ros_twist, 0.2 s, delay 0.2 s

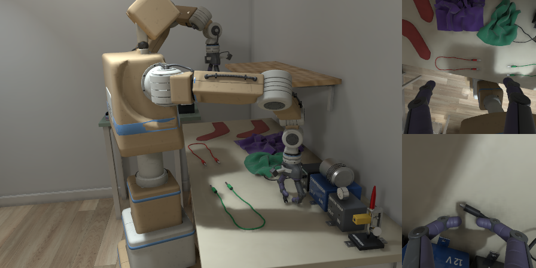R 427 -314 3, 0 0 -100, -6 100 0, 24, tips 0 -21 130, 0 20 131. L 344 160 343, 0 0 -100, 0 -100 0, 126, tips 0 75 146, 0 -74 147. Base. Camera -180 -1146 581, 31 90 -31, 94 -34 -5

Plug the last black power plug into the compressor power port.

right_twist: {linear: {x: -0.014, y: 0.007, z: 0.022}, angular: {x: -0.01, y: 0.03, z: -1.64}}
right_gripper: {position: 0.024}
right_thumb: {thumb_x: 0.000, thumb_y: 0.000, thumb_z: 0.000}
right_index: {index_x: 0.000, index_y: 0.000, index_z: 0.000}
left_twist: {linear: {x: 0.000, y: 0.000, z: 0.000}, angular: {x: 0.00, y: 0.00, z: 0.00}}
left_gripper: {position: 0.126}
left_thumb: {thumb_x: 0.000, thumb_y: 0.000, thumb_z: 0.000}
left_index: {index_x: 0.000, index_y: 0.000, index_z: 0.000}
cmd_vel: {linear: {x: 0.000, y: 0.000}, angular: {z: 0.00}}
